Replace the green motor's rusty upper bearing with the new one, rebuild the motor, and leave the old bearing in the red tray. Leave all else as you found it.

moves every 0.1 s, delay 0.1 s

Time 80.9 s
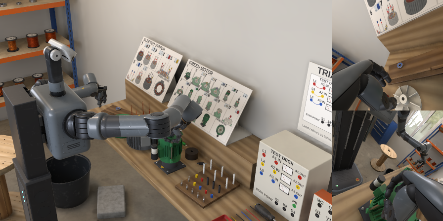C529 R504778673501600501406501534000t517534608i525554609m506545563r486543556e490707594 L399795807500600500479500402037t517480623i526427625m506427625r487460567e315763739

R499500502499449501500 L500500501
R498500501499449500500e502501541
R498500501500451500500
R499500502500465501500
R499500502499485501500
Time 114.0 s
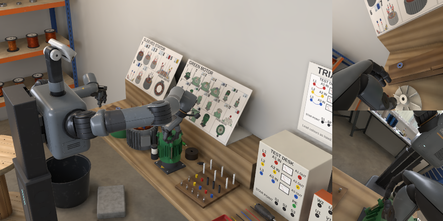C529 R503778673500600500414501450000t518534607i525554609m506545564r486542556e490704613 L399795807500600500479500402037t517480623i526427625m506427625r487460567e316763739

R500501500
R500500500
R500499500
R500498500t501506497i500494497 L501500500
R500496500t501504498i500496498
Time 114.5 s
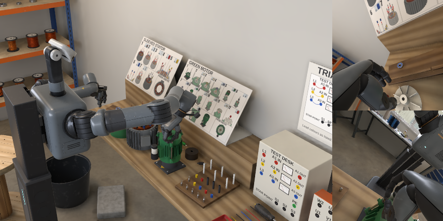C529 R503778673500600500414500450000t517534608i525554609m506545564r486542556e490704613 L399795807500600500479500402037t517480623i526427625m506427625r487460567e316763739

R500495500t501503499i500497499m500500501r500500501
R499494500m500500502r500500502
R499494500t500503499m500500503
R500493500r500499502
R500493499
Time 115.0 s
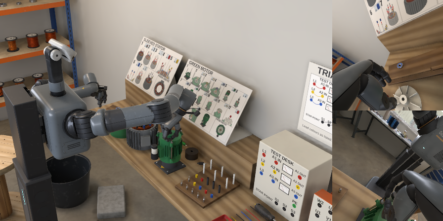C529 R503775674500600500414500450000t517534608i525554610m506544566r487542558e490703613 L399795807500600500479500402037t517480623i526427625m506427625r487460567e316763739

R500496499
hold
hold
R522500500
R544502499
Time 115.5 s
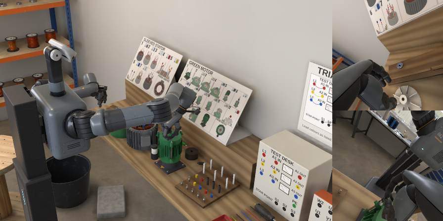C529 R504773673500600500414500450000t517534608i525554610m506545567r487542559e490703614 L399795807500600500479500402037t517480623i526427625m506427625r487460567e316763739

R551509499
R545515499500503500500t501504498i500497498r500500501e496517529
R531516499500515500500i500496498r500501500
R516513499500526499500t501505498i500496497m500500499r500501499 L499500500
R508513499500532499500i500495497m500500498r500501498
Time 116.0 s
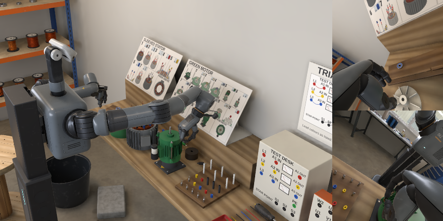C529 R525779673499600500407499463000t517534608i525554610m506545567r487542559e489712624 L399795808500600500479500402037t517480623i526427625m506427625r487460567e316763739

R507513499500533499500t501506497r500500498
R505516499500533500500m500500498r500500498e504504483
R503518500500533500500t501505497i500496497e504502478
R501519500500533499500i500495497e504500473
R500520500500533499500t501506497e503499471
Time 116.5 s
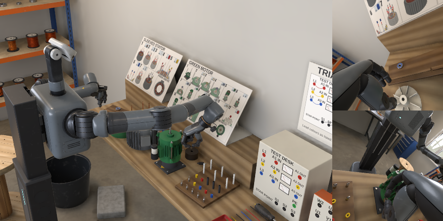C529 R528787673500600499403500524000t517534607i525554609m506545564r486542557e491714614 L399795807500600500479500402037t517480623i526427625m506427625r487460567e316763739

R500519500501533500500
R500519499501532500500i499494496
R499521499500532500500
R499520500500533500500e499495475
R499520500501533499500e499493477
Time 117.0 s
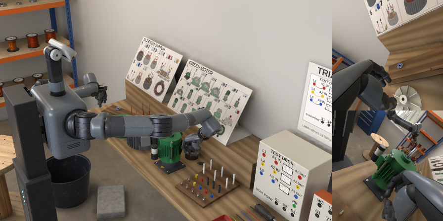C529 R528798673499600499434500575000t517534607i525554609m506545564r486542557e491713599 L399795807500600500479500402037t517480623i526427625m506427625r487460567e316763739

R500520499501533499500e498492480
R499520499500533500500
R500520499500532500500
R499521500500533499500
R499521501500533499500e500475519
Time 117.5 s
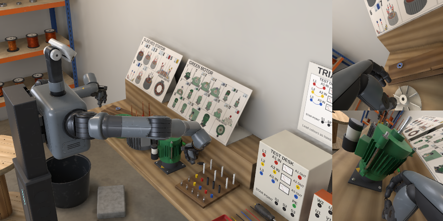C529 R528808672499600500483500599000t517534607i525554609m506545564r486542557e490710593 L399795807500600500479500402037t517480623i526427625m506427625r487460567e316762739

R498521502500532500500
R500520500499531499500
R501520498499525499500
R503519498499516498500
R502516499500508499500
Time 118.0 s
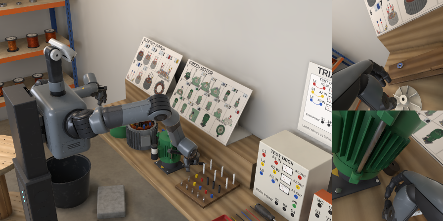C529 R527820673499600500541500591000t517534607i525554609m506545564r486542557e489698617 L399795808500600500479500402037t517480623i526427625m506427625r487460567e316763739

R501511499500502499500t501505498i500495497
R499508499t501503498i500497498
R499507500t501503499m500500501r500500501
Rm500500502r500499502
R499505500t501504499
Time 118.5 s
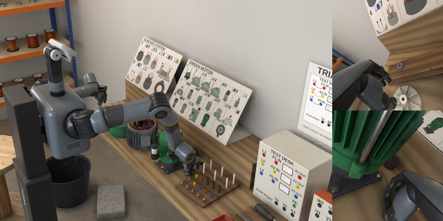C529 R528825672501600500545499589000t517534607i525554608m506545564r486542557e489700619 L399795807500600500479500402037t517480623i526427625m506427625r487460567e316762739

Rr500500501
R499504501 L500500500
Rt501503499
Rt500501500i500499500
Rt500499500i500501500r500499500
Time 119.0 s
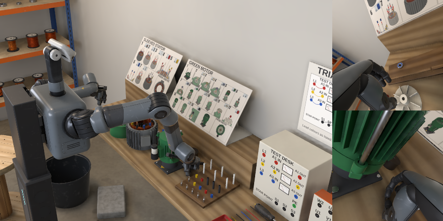C529 R528825673501600500545499589000t516534607i525554608m506545566r487542558e489700619 L399795807500600500479500402037t517480623i526427625m506427625r487460567e315763739

R499504499t500498500
Rt500497500i500503500
Rt500497500i500503500
Rt500495501i500506501 L501500500
R499502499t500495501i500506501
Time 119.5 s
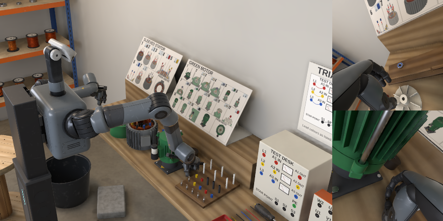C529 R528825673500600500545500589002t516531606i525556607m506545566r487541558e489701619 L399795807500600500479500402037t517480623i526427625m506427625r487460567e316763739

Rt500495501i500506502
Ri500505502
R500501500t500497501
R500497500t501500502i500504502m500499509r500499508
R500490500t501501501i500500501
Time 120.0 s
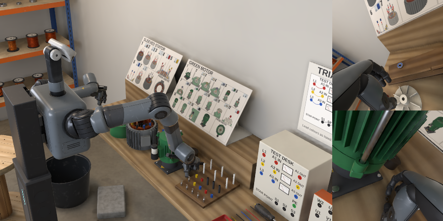C529 R528825673500600500545500589010t516526607i525561608m506545566r487541559e489700619 L399795807500600500479500402037t517480623i526427625m506427625r487460567e316763739

R500476500t501504499i500496498m500500504r500500504
R500463500t501506498i500494497m500500497r500500497
R500458500t500502500i500502500m500500501r500500501
R500457500m500500503r500500503
R501458500500500501500
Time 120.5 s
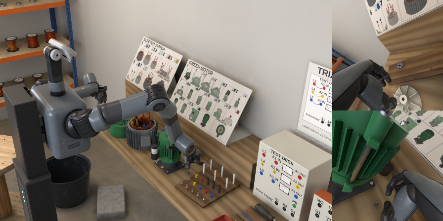C529 R528811673501600500545499589004t518531606i525559607m506543571r487540563e486689617 L399795807500600500479500402037t517480623i526427625m506427625r487460567e316763739

R502470500500499501500i500502501
R501487500500499501500
hold
hold
hold
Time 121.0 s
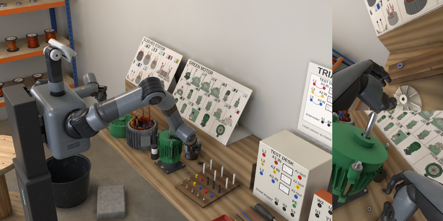C529 R528799673499600501544500590007t517530607i525563609m506544575r487540567e483680612 L399795807500600500479500402037t517480623i526427625m506427625r487460567e316763739

hold
hold
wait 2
R501500500
hold
hold
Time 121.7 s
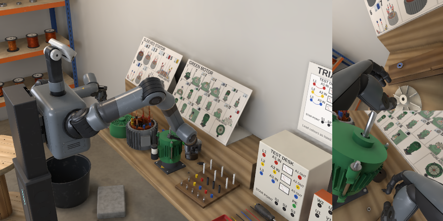C529 R528799673499600501544500590007t517530607i525563609m506544575r487540567e483681612 L399795807500600500479500402037t517480623i526427625m506427625r487460567e316763739

hold
R499500500
R496499502500500502500
R489498507500500505500
R481496511500500509500
R474493516499500512500
R468490518498501514500e498496499
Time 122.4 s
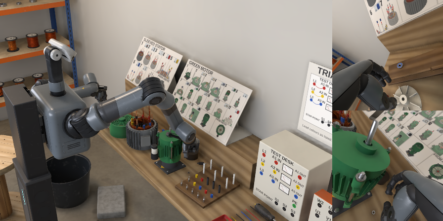C529 R522798676490599501544504590007t517530607i525563609m506544575r487540567e483680612 L399795807500600500479500402037t517480623i526427625m506427625r487460567e316763739

R462488519496501516500e499497497
R455484520494501518500e499497496
R497498500500500499500e500500500 B500500500
R495496500500499495500i500497499 L488501503 B500500502
R495496501 L486502504
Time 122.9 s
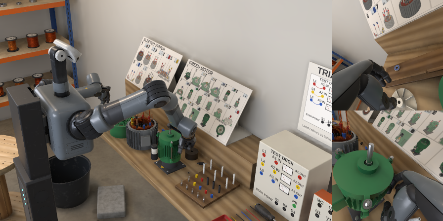C529 R517795678472596497547516587008t517530607i526565610m506544575r487540567e483680610 L403794807499600500479500402037t517480623i526427625m506427625r487460567e316762739

hold
R495500502i500497498 L502499499
R494500501 L503499499
Ri500498499 L499501501
R494498500e502504491 L498501501
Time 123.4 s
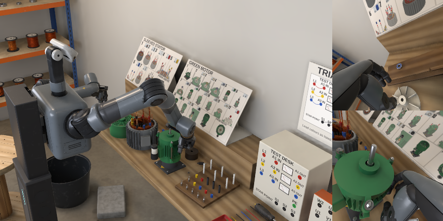C529 R517795679476597497547514587007t517530607i525563609m506544575r487540567e483680610 L400795807500600500479500402037t517480623i526427625m506427625r487460567e316762739

R495499500500499500500e503506486
Re504508484
R494499501e504509484
Ri500497499e504511482
Re505515480
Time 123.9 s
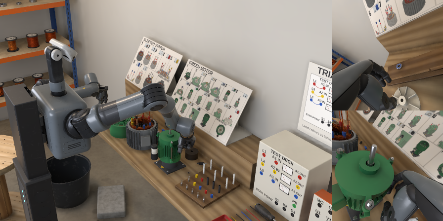C529 R517795678476597497547515587007t517530607i525564609m506544575r487540567e485683604 L401795807500600500479500402037t517480623i526427625m506427625r487460567e316763739

R494499502e505518479 L497500500
Ri500497499e505521478
Re504523477
R495496501501502499500i500498499e501514482
R495489501500510499500t500503499i500496498m500500498r500500498e497501487
